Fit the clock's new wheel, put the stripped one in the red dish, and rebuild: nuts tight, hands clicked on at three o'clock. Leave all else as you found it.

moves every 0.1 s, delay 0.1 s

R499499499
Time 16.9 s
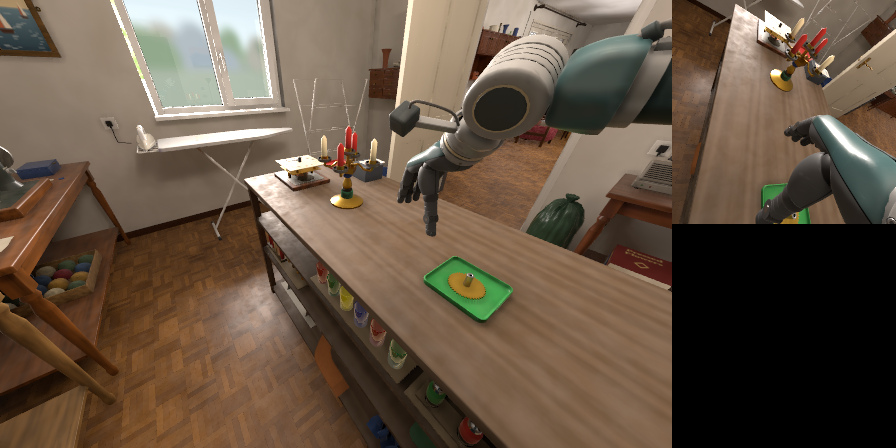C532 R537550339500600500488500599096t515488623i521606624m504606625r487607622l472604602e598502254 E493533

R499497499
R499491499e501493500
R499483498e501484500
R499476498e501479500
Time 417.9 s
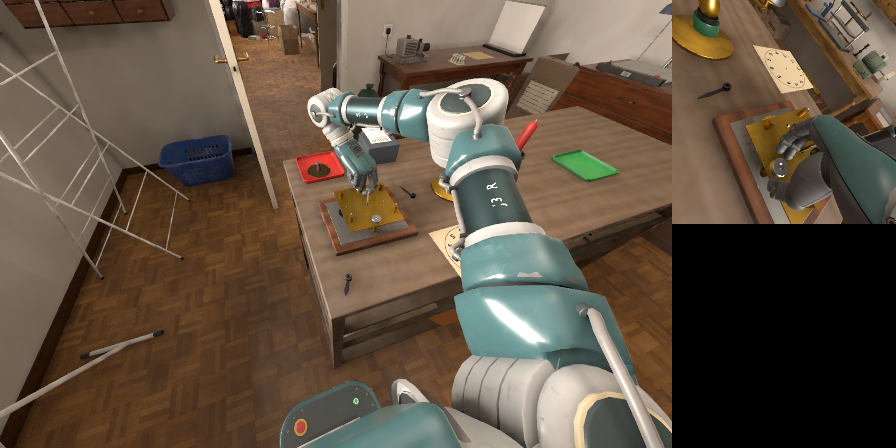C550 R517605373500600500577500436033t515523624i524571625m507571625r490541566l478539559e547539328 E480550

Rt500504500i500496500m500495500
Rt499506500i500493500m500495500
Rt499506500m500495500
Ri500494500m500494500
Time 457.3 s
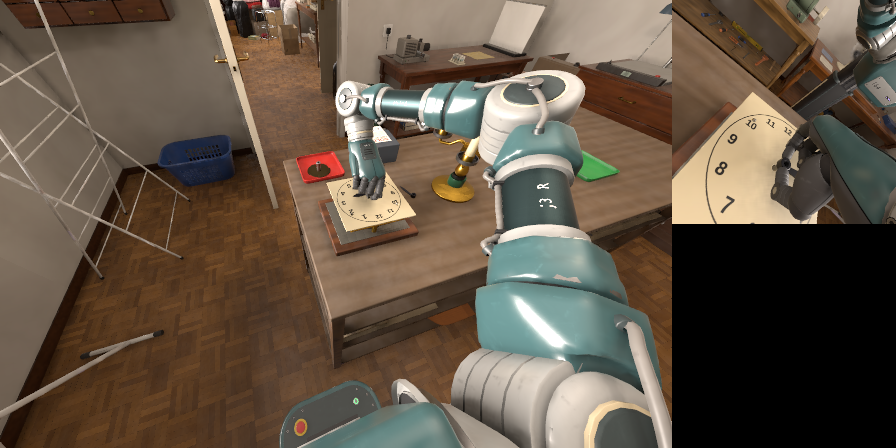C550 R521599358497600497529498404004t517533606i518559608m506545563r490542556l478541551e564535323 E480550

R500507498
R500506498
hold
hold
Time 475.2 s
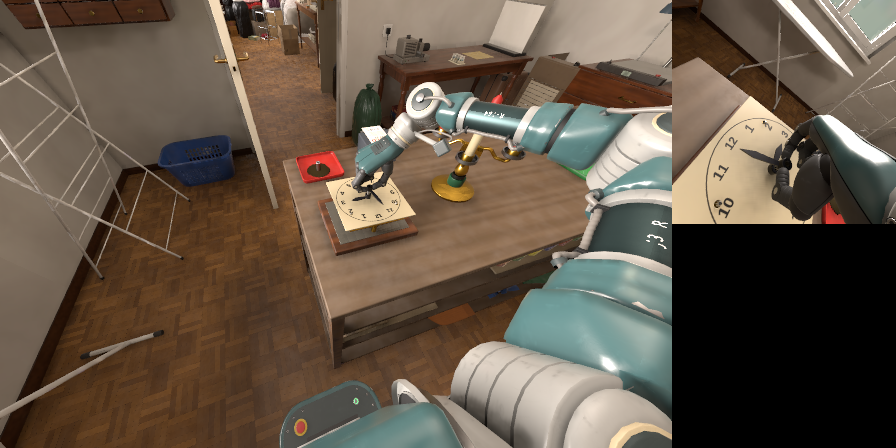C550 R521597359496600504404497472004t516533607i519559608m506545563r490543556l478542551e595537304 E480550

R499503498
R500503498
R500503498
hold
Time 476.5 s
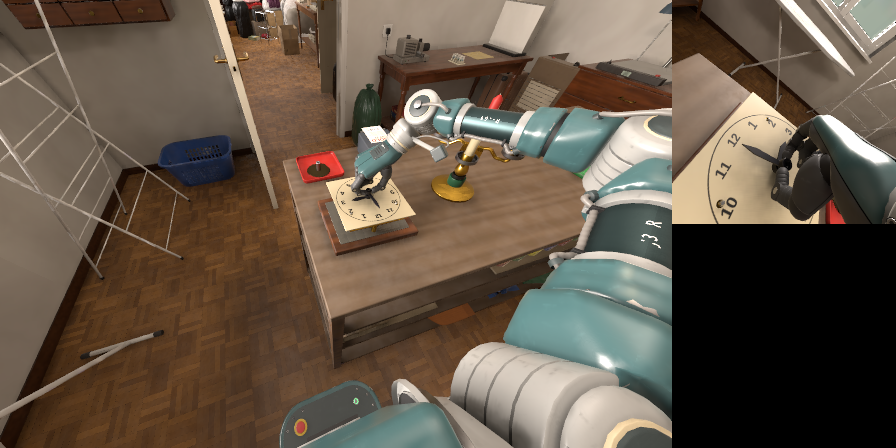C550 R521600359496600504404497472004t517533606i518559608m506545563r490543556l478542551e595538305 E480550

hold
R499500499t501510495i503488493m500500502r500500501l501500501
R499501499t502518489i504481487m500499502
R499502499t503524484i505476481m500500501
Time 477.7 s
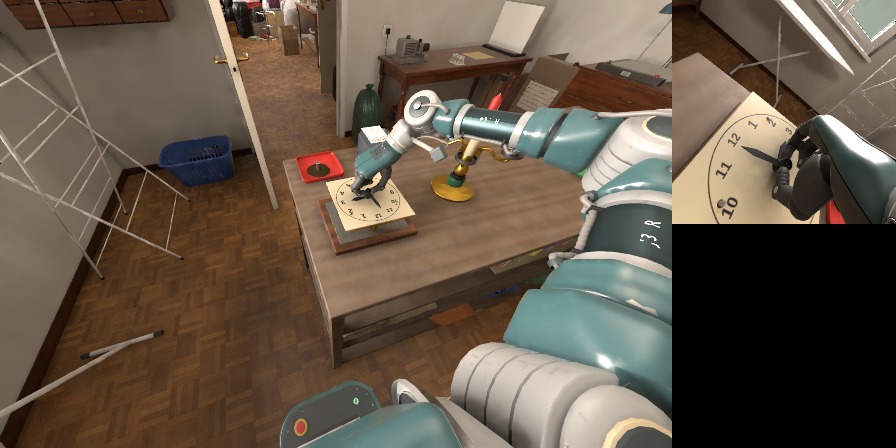C550 R521600359496600504404497474003t517534606i519559608m506545563r490543556l478542551e595539305 E480550

R499501499500510500500
R499501499500507500500
hold
hold
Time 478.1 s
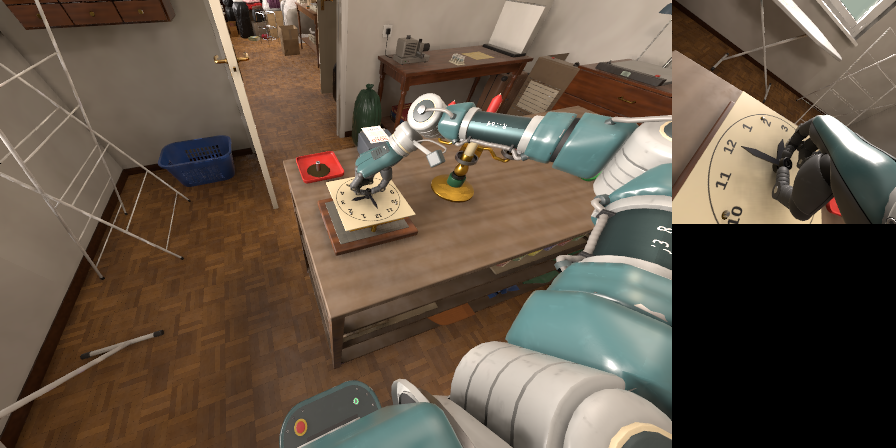C550 R521600359496600505401497487003t517534606i519559608m506545563r490543556l478542551e598539302 E480550

R499503499
R500505499
R500507499
R500508499
R499510499
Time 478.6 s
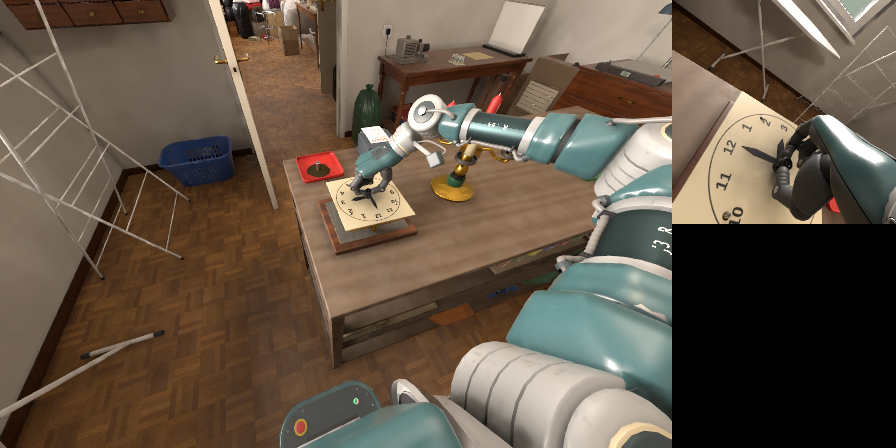C550 R521600360496600505401496488003t517534606i519560608m506545563r490543556l478542551e598539303 E480550

R499511499
R499512499
R499514499e500509502
R499515499
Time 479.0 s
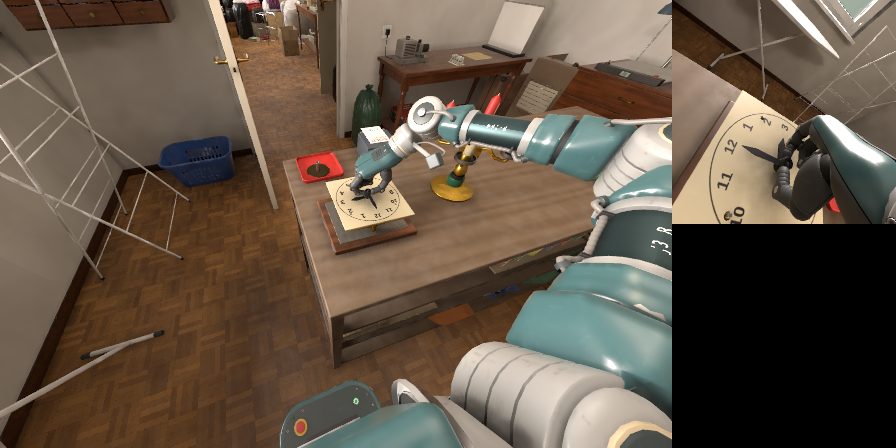C550 R521601360495600506401496488003t517534605i519560608m506545563r490543556l478542551e598540303 E480550

R499517499
hold
hold
hold
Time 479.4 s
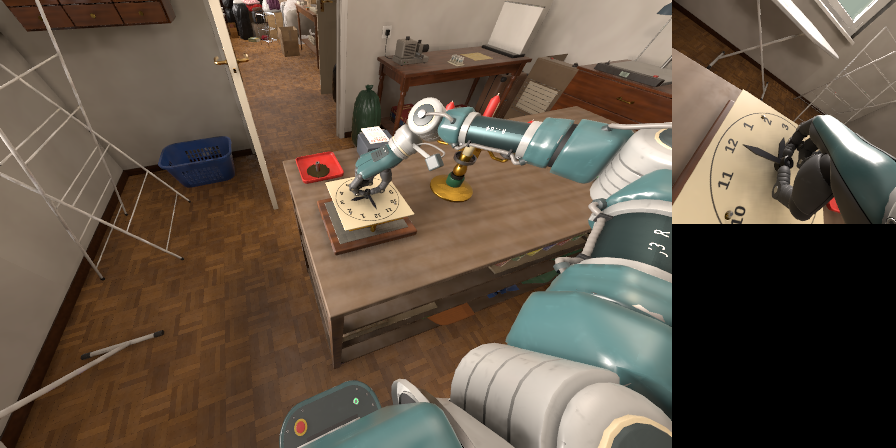C550 R521601360495600506401496488003t517534604i519561607m506545563r490543556l478542551e598541303 E480550

R499512499t504523487i505474484m500500499r500501499
R499509499t503519490i504477488
R499506499t503515493i503481491m500501499
R498503499t503512494i503484492
R499501499t502511495i502486493
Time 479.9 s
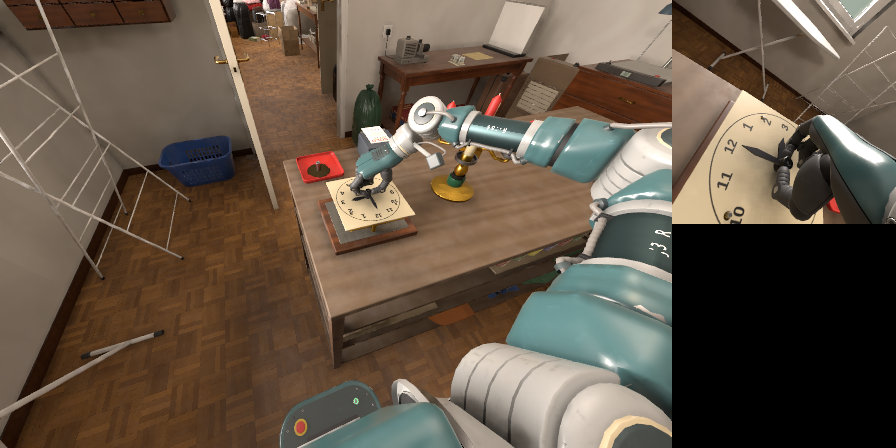C550 R521601360496600505401496488004t517534605i519560608m506545562r490543556l478542551e598541303 E480550

R499499499t502510495i502487494
R499497499t502509496i503488495
R499496499t501508496
R499495499i502489494
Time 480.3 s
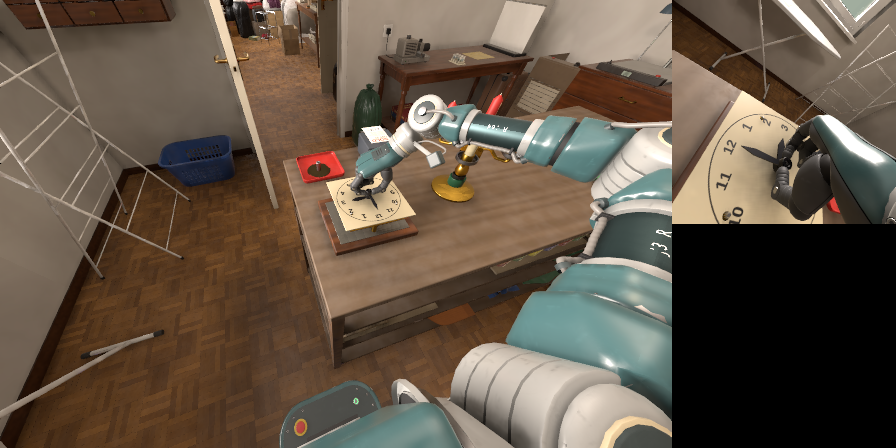C550 R521600359496600505401497488004t518533606i520559609m506546562r490543556l478542551e598541302 E480550

R499494498
Ri499490494
hold
Rt501508495
hold
Ri502491494
hold
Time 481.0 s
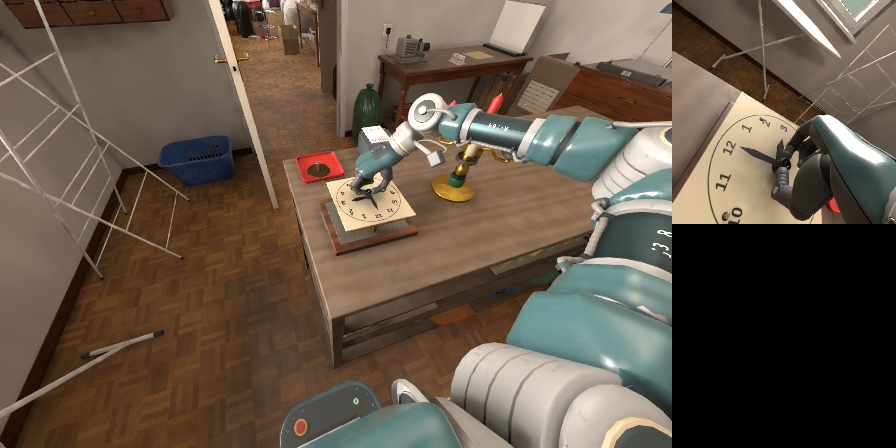C550 R521600359496600505401497487004t517533607i518559609m506546562r490543556l478542551e599540301 E480550

hold
R500497499
Rt501506497i502493496
Rt500502499i500497499
Rt500499500i499500500
R500498499t500498500i499501500
Rt500498500i500502499
R499499499t500497500i500502499
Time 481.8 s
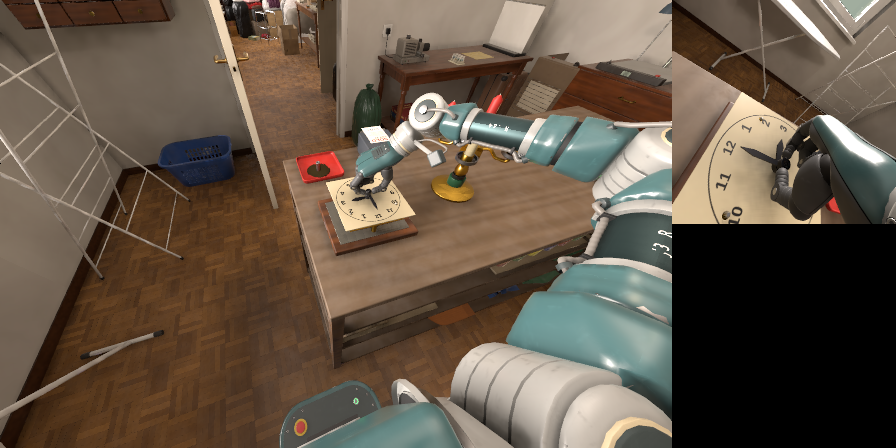C550 R521599359496600505401497487007t517532607i518561610m506546562r490543556l478542551e599540302 E480550

Rt500494501i500506499m500499502r500499501l500499501
Rt500494500i499507499m500498506r500499502
Rt500497500i499505499m500498507r500498506l500499504
Rm500499507r500499504
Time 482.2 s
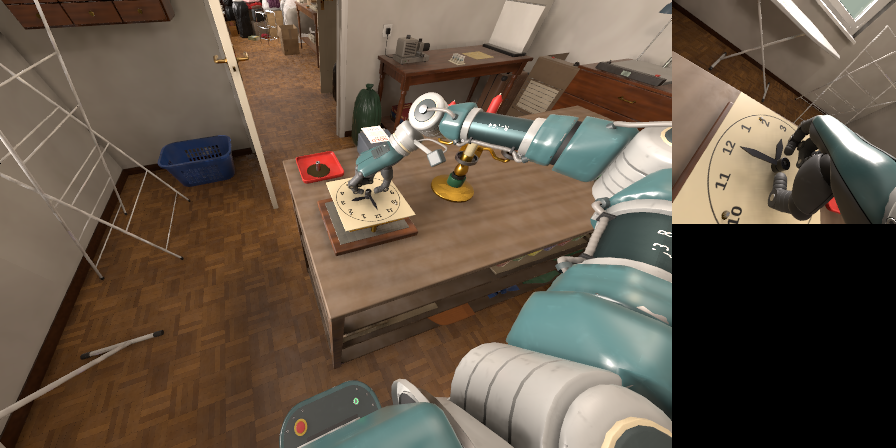C550 R521599359496600505401497488016t517525607i517568608m506544567r490542558l478541552e598540302 E480550

Rm500500506r500499506l501499506
Rr500499505
Rm500500503l501499504
Ri500499500l500500502
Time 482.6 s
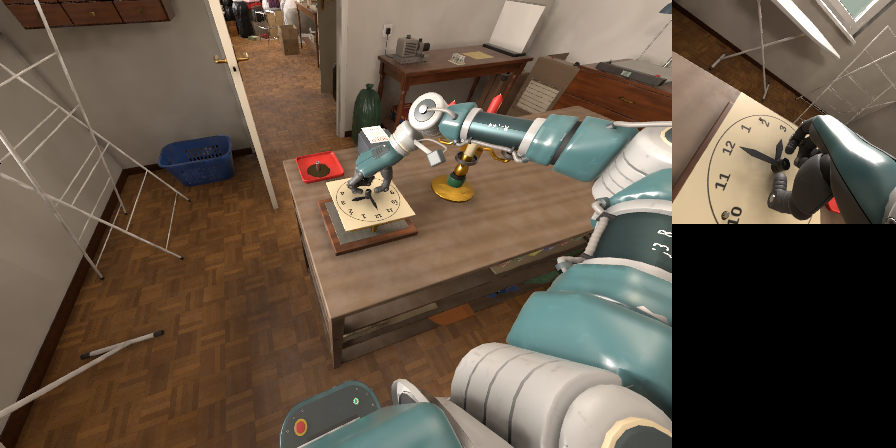C550 R521599359496600505401497487015t517526607i517569608m506543573r490540564l479539558e598540302 E480550

Rr500500501l500500501
R500497498t500497500i500502500
R501483497t499492500i499508500
R505469493t498487505i498514505
R516466482t497488508i498513509
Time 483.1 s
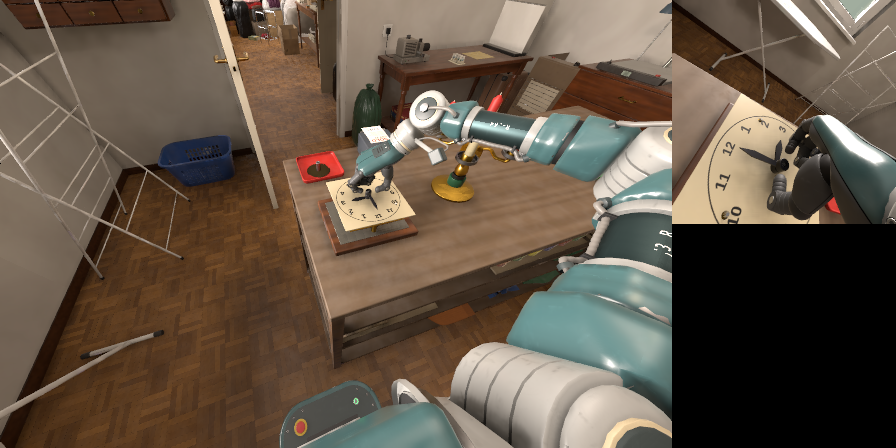C550 R521597359496600505401497487020t517523607i517571608m506543574r490540566l479539559e599540301 E480550

R528472471t498492507i499508507
R535476465
R535478465t499498501
R534479466t501499501
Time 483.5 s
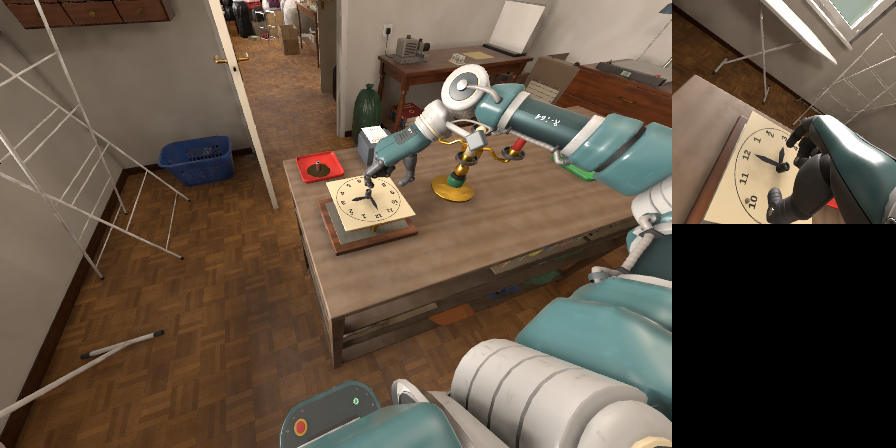C550 R533583347496600505401496488038t514510615i515584616m506543574r490540566l479539559e610545286 E480550

R532480467t501499500
R526484472
R519488479
R510494489
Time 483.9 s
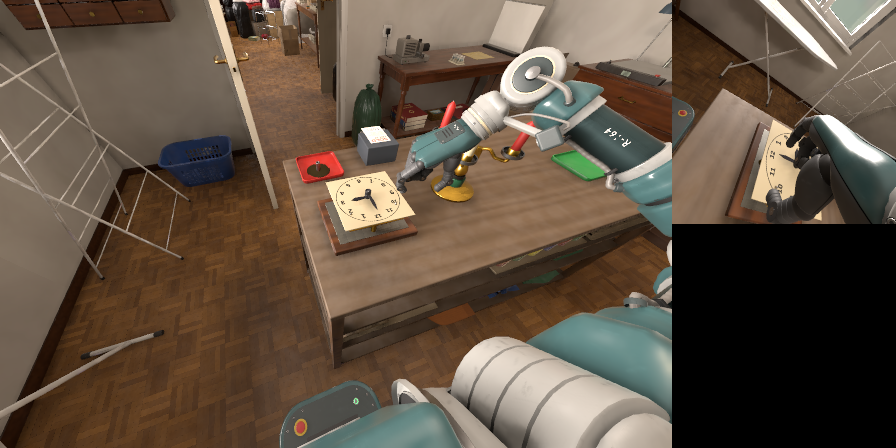C550 R546576335496600505401496488040t515509615i515584616m506543574r490540566l479539559e616553275 E480550

R503498496
R499499499500500499500
hold
hold
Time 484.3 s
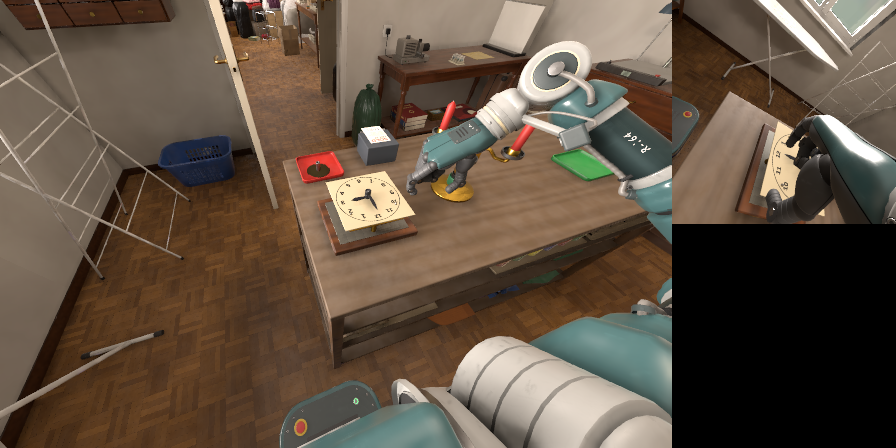C550 R547575333496600505401497488040t515509615i515584616m506543574r490540566l479539559e616554275 E480550

R500500498
hold
hold
hold
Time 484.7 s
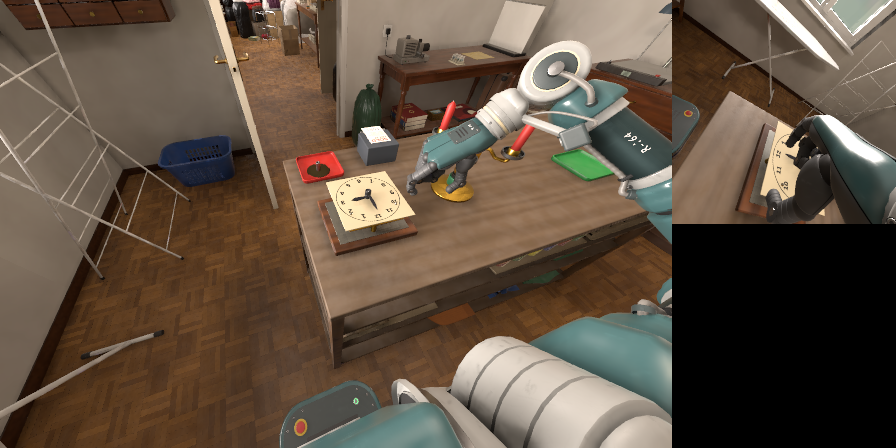C550 R548575333496600505401497488040t515509615i515584616m506543574r490540566l479539559e616554275 E480550

hold
hold
hold
hold
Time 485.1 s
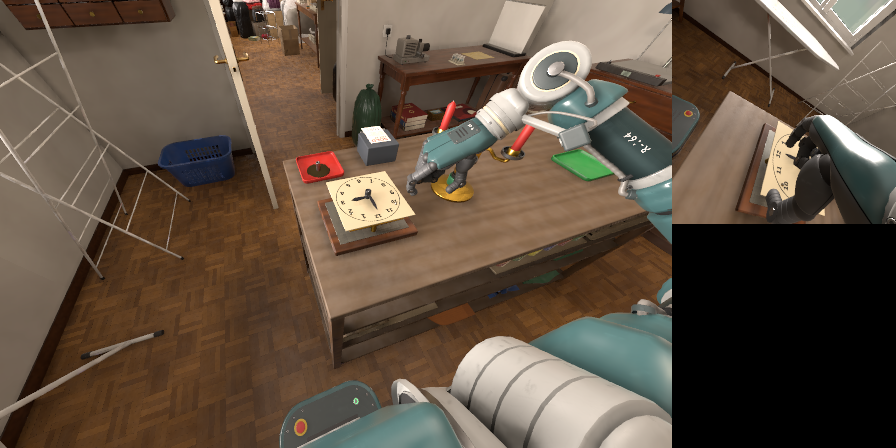C550 R548575333496600505401497488040t515509615i515584616m506543574r490540566l479539559e616554275 E480550

hold
hold
hold
hold
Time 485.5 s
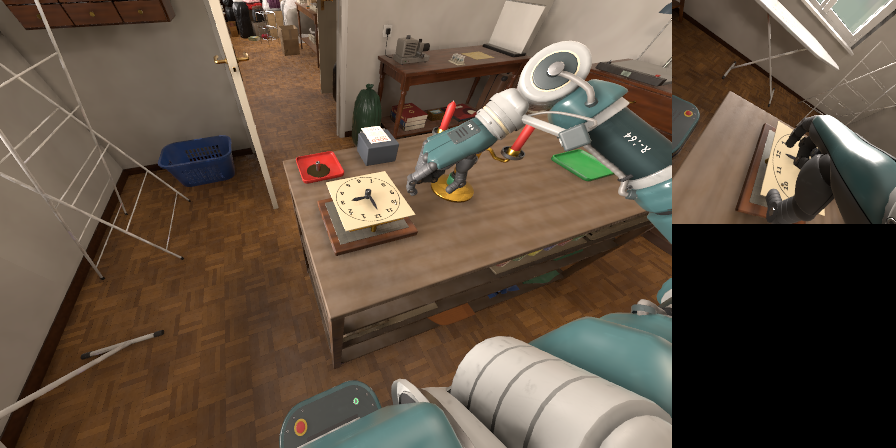C550 R548575333496600505401497488040t515509615i515584616m506543574r490540566l479539559e616554275 E480550

done
